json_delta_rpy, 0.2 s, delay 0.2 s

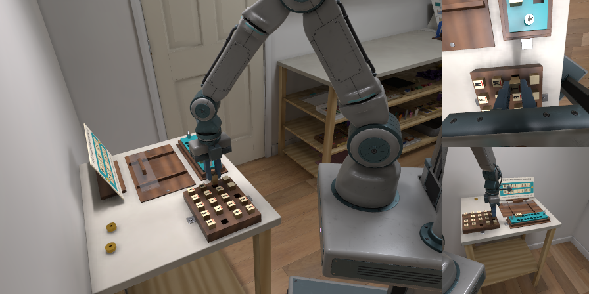R 474 -16 70, 0 0 -100, -80 -60 0, 18. Base. Camera 243 714 615, 23 -83 -51, -97 -22 -8

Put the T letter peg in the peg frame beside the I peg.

{"arm": {"position": {"x": 22.9, "y": -35.7, "z": 11.0}, "grip": 0.00}}
